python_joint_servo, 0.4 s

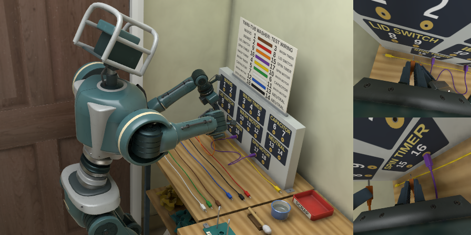R joints 84 -9 -124 55 -137 23 -48, 626 149 49, 64 45 -62, -9 -76 -64, 11. L joints 43 10 -16 86 15 -95 10, 627 195 138, 51 -4 -86, -9 -100 -1, 11. Torso joints 395. Base. Camera -505 -1315 1149, 45 74 -49, 87 -49 5
right.servo_j([1.462, -0.157, -2.168, 0.952, -2.387, 0.402, -0.831])
right.gripper.move(0.011)
left.servo_j([0.758, 0.167, -0.274, 1.492, 0.261, -1.656, 0.178])
left.gripper.move(0.011)
torso.move(0.395)
base.move(0.000, 0.000, 0.000)

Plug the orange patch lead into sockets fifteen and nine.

right.servo_j([1.434, -0.177, -2.159, 0.860, -2.296, 0.360, -0.949])
right.gripper.move(0.000)
left.servo_j([0.795, 0.155, -0.281, 1.412, 0.263, -1.615, 0.158])
left.gripper.move(0.000)
